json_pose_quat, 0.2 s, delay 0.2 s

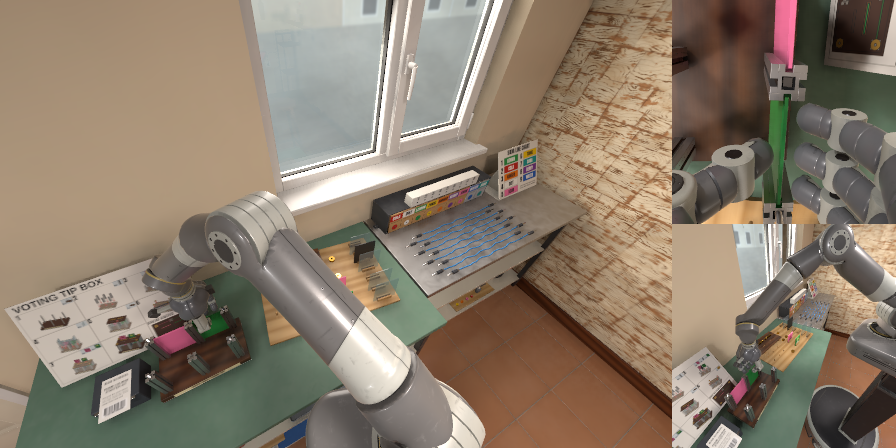R 483 498 158, 11 4 -99, 93 34 12, 14, tips 0 -20 175, 30 18 178, 0 18 178, -30 18 178. Base. Camera 21 145 963, 71 -11 -70, -15 -99 0
{"arm": {"position": [0.483, 0.498, 0.158], "rotation": [0.035, 0.574, 0.816, 0.051], "gripper": 0.014, "thumb": [0.000, -0.020, 0.175], "index": [0.030, 0.018, 0.178], "middle": [0.000, 0.018, 0.178], "ring": [-0.030, 0.018, 0.178]}, "base": [0.000, 0.000, 0.000]}

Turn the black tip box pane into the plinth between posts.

{"arm": {"position": [0.488, 0.485, 0.189], "middle": [0.000, 0.017, 0.178]}}
